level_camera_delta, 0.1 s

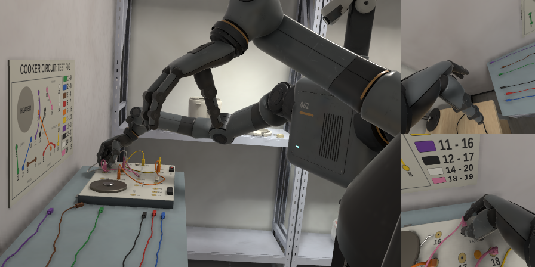R -330 406 1502, -12 80 -58, -91 14 38, 6, tips 17 30 124, 25 62 125, 6 44 75, -13 41 67. L -20 96 665, 0 100 0, 93 0 36, 96, tips 17 13 122, 29 -106 123, 6 -107 125, -18 -107 121. Base. Camera 468, 1 17 99, 100 -8 0

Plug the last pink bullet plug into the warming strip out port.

R500502500500500500499t500500500i500500500m500500500r500500500 L500500500 B500500500
